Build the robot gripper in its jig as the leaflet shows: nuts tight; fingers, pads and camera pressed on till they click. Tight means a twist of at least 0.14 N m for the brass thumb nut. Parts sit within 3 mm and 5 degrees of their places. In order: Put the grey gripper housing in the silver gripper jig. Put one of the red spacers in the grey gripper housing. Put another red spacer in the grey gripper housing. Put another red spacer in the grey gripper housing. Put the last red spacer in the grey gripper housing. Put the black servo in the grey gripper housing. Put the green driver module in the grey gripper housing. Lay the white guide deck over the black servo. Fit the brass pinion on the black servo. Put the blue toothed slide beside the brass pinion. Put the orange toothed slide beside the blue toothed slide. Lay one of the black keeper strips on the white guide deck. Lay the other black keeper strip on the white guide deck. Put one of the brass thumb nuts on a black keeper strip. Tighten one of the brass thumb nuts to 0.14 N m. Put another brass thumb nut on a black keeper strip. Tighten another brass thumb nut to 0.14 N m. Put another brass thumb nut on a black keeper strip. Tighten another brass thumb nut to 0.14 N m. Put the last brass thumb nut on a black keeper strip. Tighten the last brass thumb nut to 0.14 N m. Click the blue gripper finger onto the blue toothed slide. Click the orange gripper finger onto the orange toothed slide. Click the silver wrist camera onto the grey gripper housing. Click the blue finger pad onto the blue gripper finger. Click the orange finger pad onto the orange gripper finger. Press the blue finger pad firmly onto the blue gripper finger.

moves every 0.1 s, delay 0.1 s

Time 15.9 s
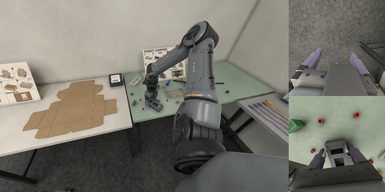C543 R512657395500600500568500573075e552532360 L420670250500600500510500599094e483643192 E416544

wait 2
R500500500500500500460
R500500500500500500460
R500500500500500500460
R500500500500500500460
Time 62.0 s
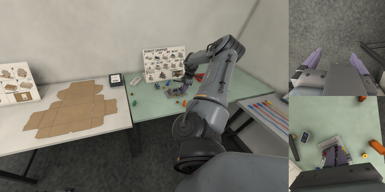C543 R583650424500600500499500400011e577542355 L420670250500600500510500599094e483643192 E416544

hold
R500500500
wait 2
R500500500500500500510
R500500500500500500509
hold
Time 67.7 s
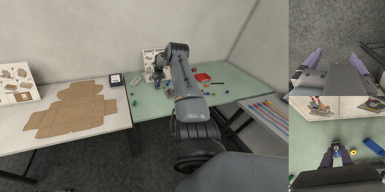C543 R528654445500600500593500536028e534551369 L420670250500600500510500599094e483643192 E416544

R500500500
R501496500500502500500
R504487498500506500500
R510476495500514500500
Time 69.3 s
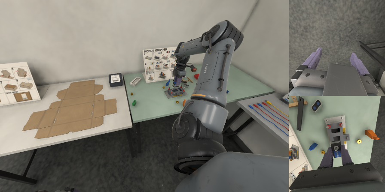C543 R565635426500600500527500404028e568531354 L420670250500600500510500599094e483643192 E416544

R500520500
R500513500
R500506500
hold
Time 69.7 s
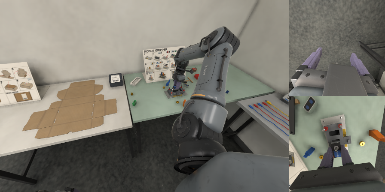C543 R565643426500600500524500403028e569536356 L420670250500600500510500599094e483643192 E416544

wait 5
R500501500
R501502500
R501504500
R500505500
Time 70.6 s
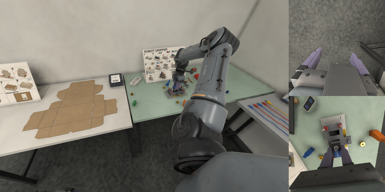C543 R565644425500600500525500403028e569536356 L420670250500600500510500599094e483643192 E416544

R500505500
R500505500
R500505501
R500505501
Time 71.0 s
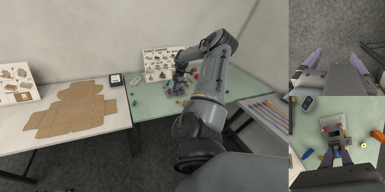C543 R565646425500600500525500403028e569537357 L420670250500600500510500599094e483643192 E416544

R500505500
R500505500
R500506500
R500505500
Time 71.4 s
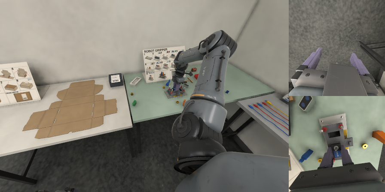C543 R565648426500600500525500403028e569539358 L420670250500600500510500599094e483643192 E416544

R500505500
R500505500
R500504500
hold
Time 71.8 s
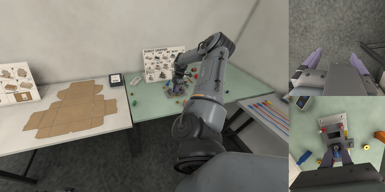C543 R565651426500600500525500403028e569540358 L420670250500600500510500599094e483643192 E416544

hold
R500501500500500500510
R500501500500500500508
hold
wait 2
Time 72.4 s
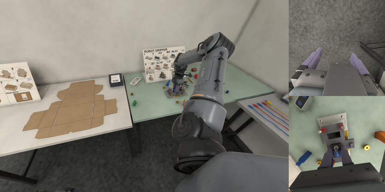C543 R565651426500600500524500403033e569541359 L420670250500600500510500599094e483643192 E416544

hold
R500498500
R500488500
R499476499500499500500
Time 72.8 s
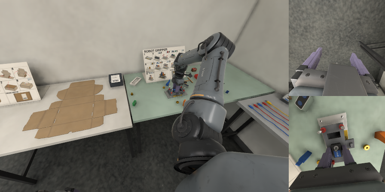C543 R565651426500600500525500403036e569541359 L420670250500600500510500599094e483643192 E416544

R492467497500493500500
R482465494500485500500
R467476487500473500500
R455490482500462500500
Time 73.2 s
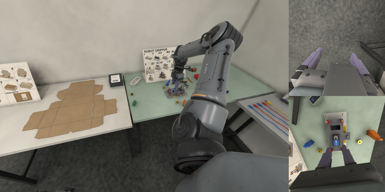C543 R559637424500600500541500409036e568531354 L420670250500600500510500599094e483643192 E416544

R449499480499457500500
R449502480499457500500
R450503480500457500500e474487499
R450505481500457501500e473489500
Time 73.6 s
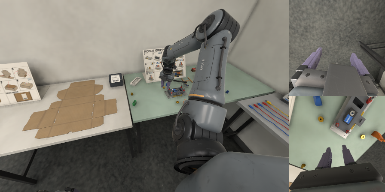C543 R537636415501600500588499453036e559523352 L420670250500600500510500599094e483643192 E416544

R449506480499457501500
R449505480500457500500
R449505480500457500500
R450505481500457501500
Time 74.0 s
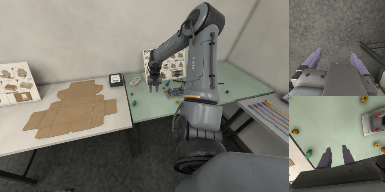C543 R514638405501600500598499519036e546519353 L420670250500600500510500599094e483643192 E416544

R450506481500457501500
R451506481500458500500
R453507481500460500500
R458509483500465500500
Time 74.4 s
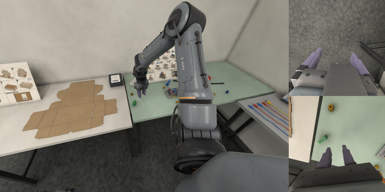C543 R492641397500600500566500575036e532519353 L420670250500600500510500599094e483643192 E416544

R472513489500476500500
R486514495500487501500
R495509499
R499503500
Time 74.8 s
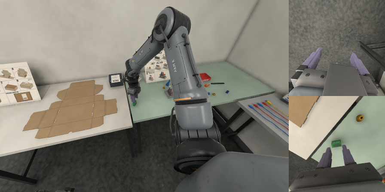C543 R481647392500600500538500592036e522522354 L420670250500600500510500599094e483643192 E416544

R500500500500500500500
R500500500
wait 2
R500500500500500500516
R500500500
hold
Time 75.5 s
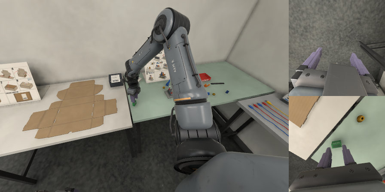C543 R481647392500600500538500592036e521522354 L420670250500600500510500599094e483643192 E416544

hold
hold
hold
R500503500
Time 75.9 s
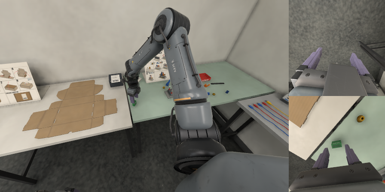C543 R481647392500600500538500592052e522522354 L420670250500600500510500599094e483643192 E416544

R500511500500501500500e495506503
R501516499
R501517499
R500512500
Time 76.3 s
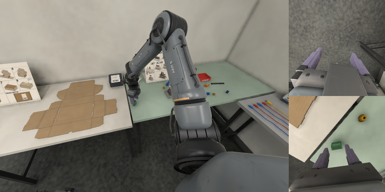C543 R481651392500600500539500592052e520524355 L420670250500600500510500599094e483643192 E416544

R500506500
hold
hold
hold
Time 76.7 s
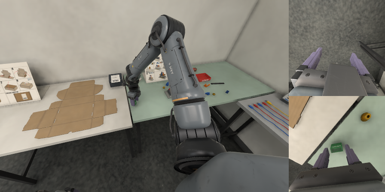C543 R481654392500600500539500592052e519527357 L420670250500600500510500599094e483643192 E416544

hold
R500499500500500500460
R500499500500500500460
R500500500500500500460
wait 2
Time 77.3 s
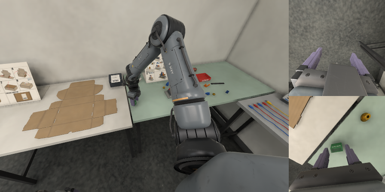C543 R481654392500600500539500592051e519526357 L420670250500600500510500599094e483643192 E416544

R500500500500500500460
R500500500500500500490
R500500500500500500490
R503496501500502500490
R509488503500507500500
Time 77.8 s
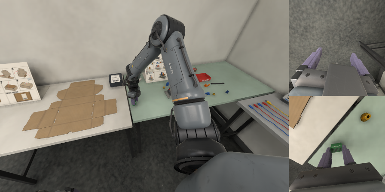C543 R481654392500600500539500592035e519526357 L420670250500600500510500599094e483643192 E416544

R520482508500515500500
R533481513499524500500
R542482516499531500500
R546484517500535500500
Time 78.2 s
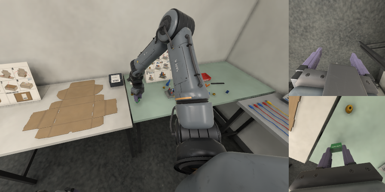C543 R490647396500600500559500581035e528522355 L420670250500600500510500599094e483643192 E416544

R547485518500536500500
R547486518500536500500
R547486518500535499500
R547486518500535499500
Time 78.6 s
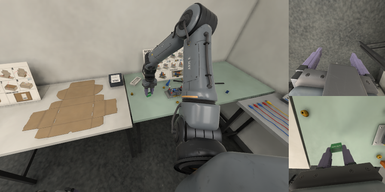C543 R511640404499600500593501538035e543519353 L420670250500600500510500599094e483643192 E416544

R547486518500536500500
R547486518500536500500
R547486518500536499500
R547486518500535499500
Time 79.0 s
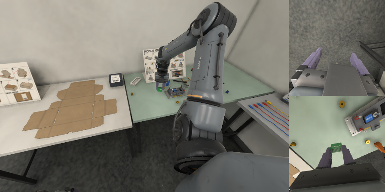C543 R532634412499600500598501482035e555519351 L420670250500600500510500599094e483643192 E416544

R547489518500536500500
R548495518500537500500
R548502518500536500500
R548509518500536500500
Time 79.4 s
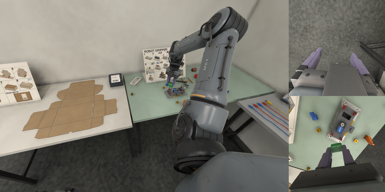C543 R553630420499600500573500432035e564523350 L420670250500600500510500599094e483643192 E416544

R543516516500533499500
R535522513500526499500
R524524510500518499500
R511522505501509499500
